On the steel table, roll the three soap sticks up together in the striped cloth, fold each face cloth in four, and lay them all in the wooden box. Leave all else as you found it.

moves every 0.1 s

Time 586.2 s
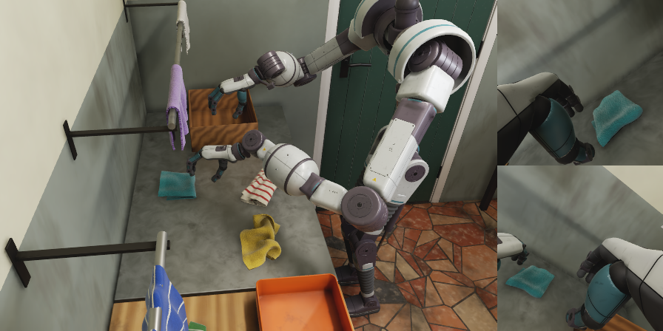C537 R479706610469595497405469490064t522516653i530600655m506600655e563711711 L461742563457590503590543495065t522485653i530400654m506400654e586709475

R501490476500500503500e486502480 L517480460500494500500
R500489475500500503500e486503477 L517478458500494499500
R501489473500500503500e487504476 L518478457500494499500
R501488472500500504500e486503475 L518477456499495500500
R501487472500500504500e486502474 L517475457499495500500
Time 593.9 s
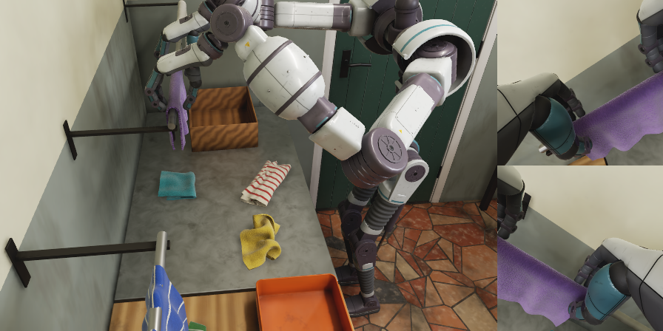C537 R451627535483598498402483491033t522528653i530581655m506582655e511622642 L456627489483598498598517510038t522473653i530415654m506413654e575643448

Rt500505500i500492499m500494499 Lt500495500i500504500m500504500
Rt500505500i500491499m500494499 Lt500495500i500504500m500504500
Rt500505500i500496499m500494499 Lt500495500i500505500m500504500
Rt500505500m500494500 Lt500495500i500505500m500504500
Rt500505500m500499499 L501499500t500495500i500505500m500504500
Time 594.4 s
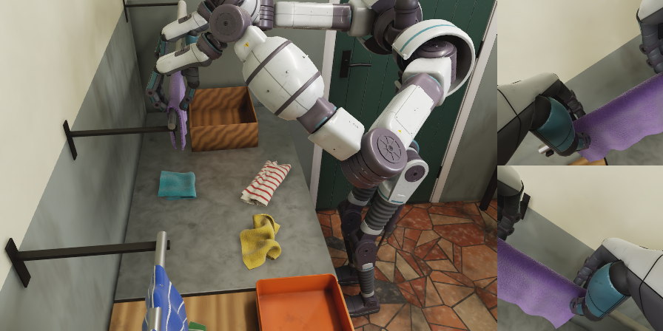C537 R451627535483598498402483491022t521535653i530578656m506578656e511622642 L455627489483598498598517510026t521466653i530420655m506419654e575643448

Rt500505500m500499499 Lt500495500i500507500m500504500
Rt500506500 Lt500495500i500507499m500505500
Rt500506500 Lt500494500i500503499m500506500
Rt500504499 Lt500495499m500501499
Rt501509497i500491497m500495498 Lt500490497i499511497m500504498
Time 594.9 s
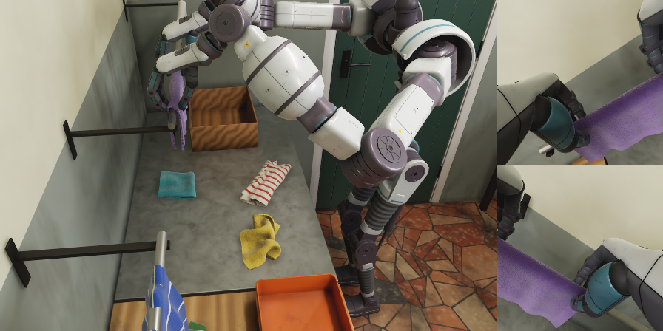C537 R451627535483598498402483491021t521538654i530579656m506580656e511622642 L455626489483598498598517510023t521463654i530421656m506420656e575643448

Rt501516495i499486496m500492497 Lt501484495i499516496m500507497
Rt502521494i499483495m501490497 Lt502479494i499519495m500509497
Rm501491497
hold
hold
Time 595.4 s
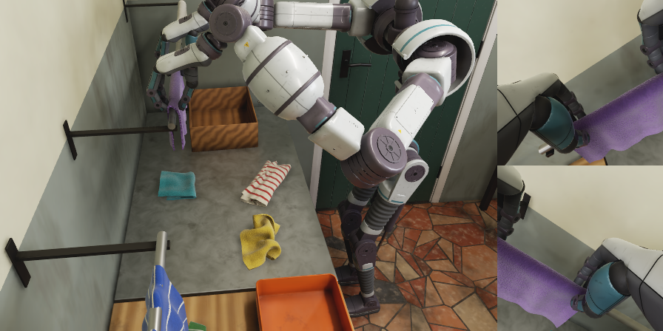C537 R451627535483598498402483490019t521539654i530578656m506578655e511622642 L455627489483598498598518510020t521462654i530423656m506421655e575643448

hold
Lm500508497
hold
hold
hold
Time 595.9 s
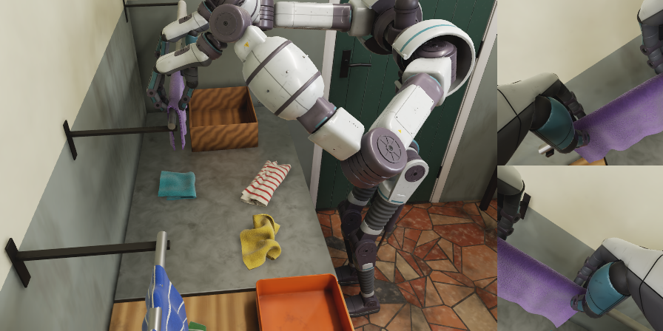C537 R451627535483598498402483490019t521539654i530578656m506578655e511622642 L455627489482598498598518510020t521462654i530423656m506421655e575643448

hold
hold
hold
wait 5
R502499500
L502499500
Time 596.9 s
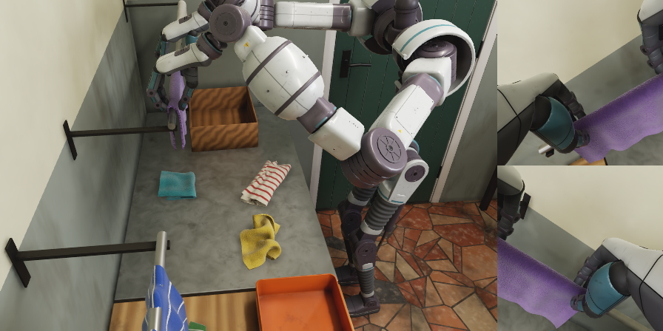C537 R451627535483598498402483490019t521539654i530578656m506578655e511622642 L455627489482598498598518510020t521462654i530423656m506421655e575643448

R502499500
R502498500 L502498500
L502497500
R502497500 L502495500
R502497500 L502494500
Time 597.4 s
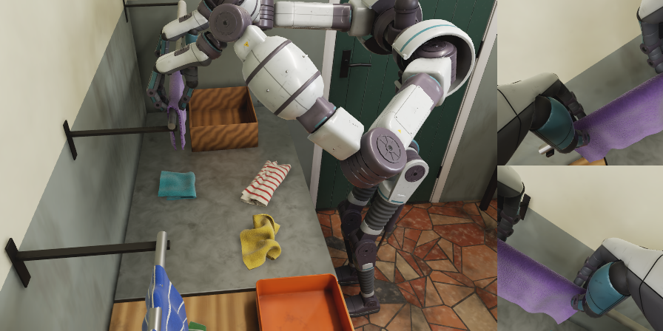C537 R451626535483598498402483490016t521540654i530577655m506577655e511621642 L455626489483598498598517510020t521463654i530423656m506421655e574643448

R502496501 L502493500
R502498501 L502494500
R500501500 L501499500t502481494m500506498
R498500499 L499502499i500512496
R499499499i500489496m500496498 L499501499
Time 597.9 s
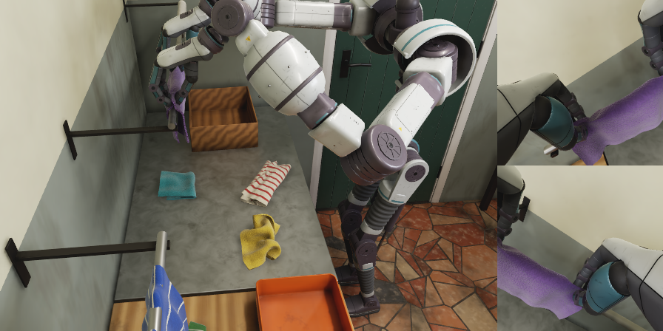C537 R452624535483598498402483490003t522549651i529572654m506573653e511620642 L456623489482598498598518510004t522453652i530429655m506427653e574642448

R500498500 L500499500i500513496
R501496500t501511496m500496499 L501498500
R501495500 L501497500t501487496m501503499
R501495500 L501496500
R501496500t501512496 L501496500
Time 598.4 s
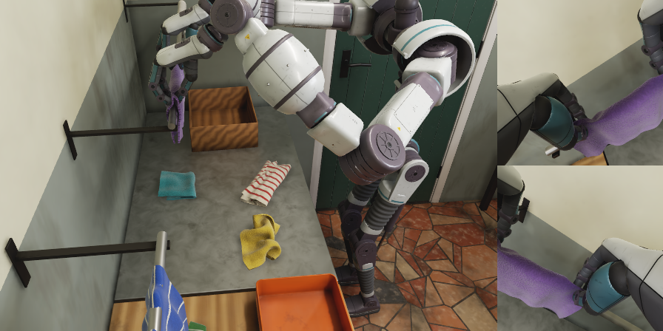C537 R452622535483598498402483490003t522549651i530571654m506572654e511619641 L456622489483598498598517510003t522453652i530430655m506428653e573641449

R501496500 L501496500i499513495m500503499
R501496500 L500496500
R500496500m500496498 L500496500
R500497500 L500497500m500503499
R500497500 L500497500
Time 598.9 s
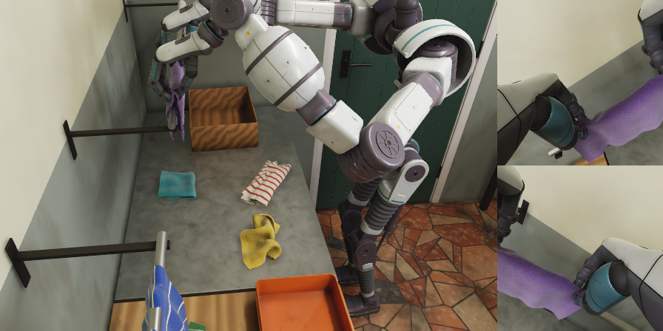C537 R452620535483598498402483491003t522549652i530571654m506572653e511618641 L456620489483598498598517510003t522453652i530430655m506428653e573640449

L500497501
R501498500 L501497501t501486495
R501498500
hold
hold
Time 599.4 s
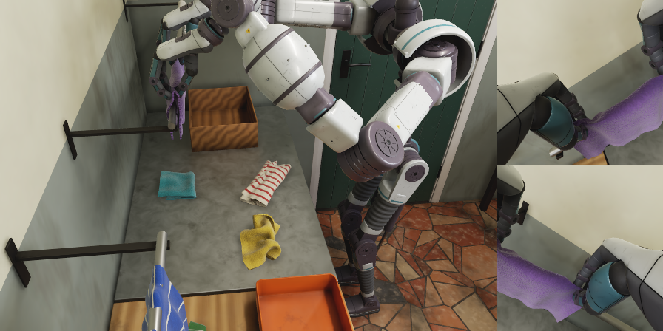C537 R453619535483598498402483491003t522549652i530571654m506572653e511617641 L457618489483598498598517510003t522453652i530430655m506429653e572639449

hold
hold
hold
hold
hold
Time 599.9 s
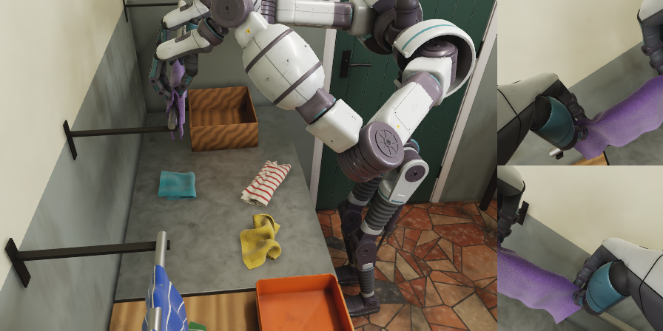C537 R452619535483598498402483490003t522549652i530571654m506572653e511617641 L457619489483598498598517510003t522453652i530430655m506429653e572640449

hold
hold
hold
R501498500500500501500 L501497500500500501500
R502495501500500502500 L502493500500500502500
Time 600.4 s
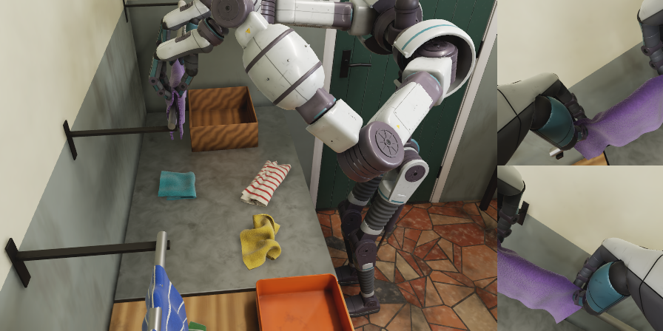C537 R453619535482598498402482490003t522549652i530571654m506572653e511617641 L457618489482598498598518510003t522453652i530430655m506429653e572640449

R504492501500500503500 L504490499500500503500
R506491502499500504500 L506488500499500504500
R507490502499500506500 L508488500499500506500e510497493
R508490502500500507500 L509488500499500507500
R510490502500500507500 L511488500500500507500
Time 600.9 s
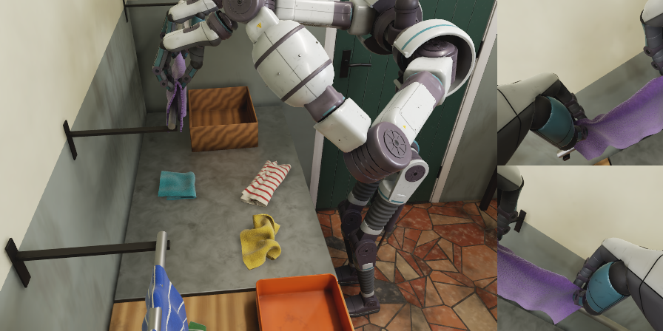C537 R455614536474596497404474491003t522549651i530572654m506572653e511616643 L459612489474596497596527510003t522452652i530430655m506428653e576639446

R512491501499500508500 L512489500500500508500
R517492502499499510500e500496512 L516490500499500510500
R522492502499500512500e500495513 L521491501499500512500
R526491504499500513500 L527491502499500513500t501487496
R530494503499500512500e500497511 L530495503498500513500
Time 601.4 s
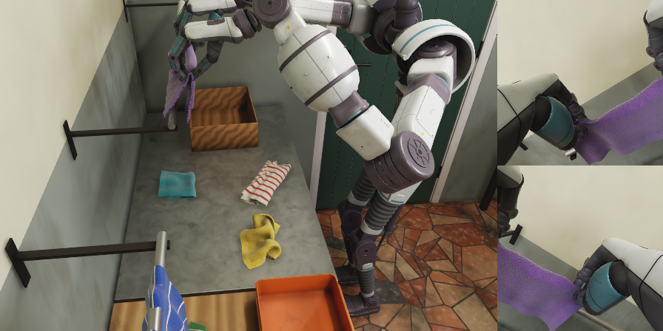C537 R464609537455589495411455491002t521549651i530572654m506572653e511614649 L468607489455589496589545509003t522452652i530430655m506428653e589641440

R531498503499500511500e502485513 L531499503498500512500
R531503503499500510500e503481512 L531503503499500510500m500504499
R531507503500500509500e502490507 L531507503500500508500
R528511503500500507500e500500502 L529510503500500507500
R521515502e499505500 L521514502500500504500
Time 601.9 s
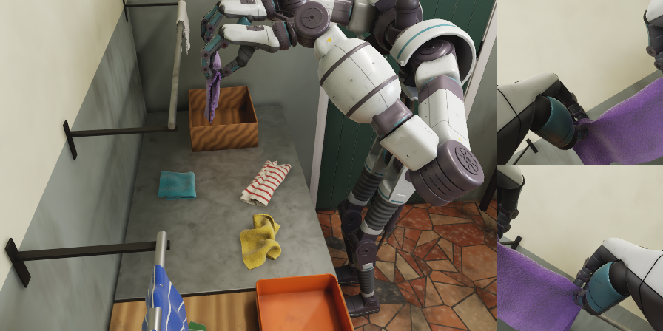C537 R480610538439579493421439492002t521549651i530572654m506572653e512610654 L484608491440580494579561508002t522452652i530430655m506429654e612642431

R512520501e498509499 L512520501
R505528501501501498500e498514499 L505529501500500498500
R502537501501501496500e498520500 L502537501500500496500
R502544501501500495500e497524502 L502543501501500495500
R502547501500500495500e497526503 L502546501501500495500
